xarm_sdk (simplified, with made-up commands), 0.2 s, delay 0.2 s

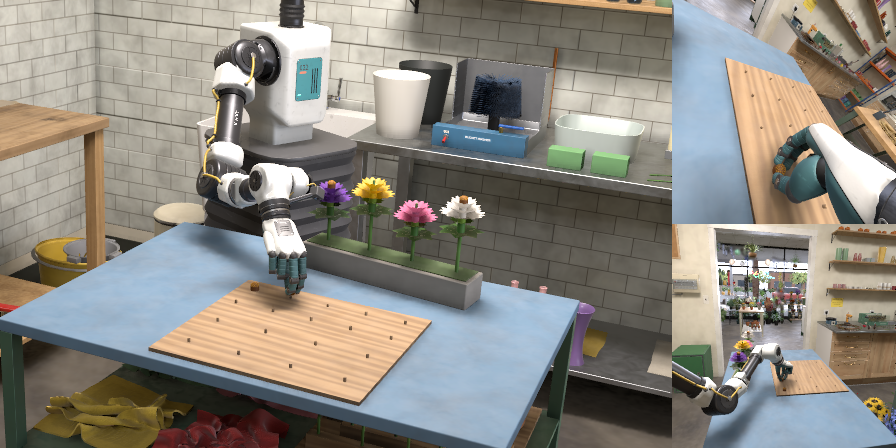R 565 -465 934, 4 -1 -100, 94 -35 4, 9, tips 15 34 124, 24 57 125, 6 58 125, -10 40 62, -21 39 56. Base. Camera 1974 -1709 1702, -68 66 -32, 68 73 6
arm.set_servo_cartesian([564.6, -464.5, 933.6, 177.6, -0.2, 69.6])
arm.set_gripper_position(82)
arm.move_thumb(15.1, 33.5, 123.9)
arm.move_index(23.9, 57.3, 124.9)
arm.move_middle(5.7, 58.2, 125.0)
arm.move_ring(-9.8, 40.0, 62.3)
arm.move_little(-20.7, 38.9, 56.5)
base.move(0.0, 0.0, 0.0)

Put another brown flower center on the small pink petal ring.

arm.set_servo_cartesian([581.4, -418.0, 998.5, 177.5, -0.3, 77.5])
arm.set_gripper_position(0)
arm.move_thumb(16.1, 47.4, 119.3)
arm.move_index(21.9, 50.4, 122.2)
arm.move_middle(5.7, 50.2, 122.1)
arm.move_ring(-9.7, 40.0, 58.3)
arm.move_little(-20.6, 39.0, 53.3)
base.move(-0.1, -0.2, 0.0)
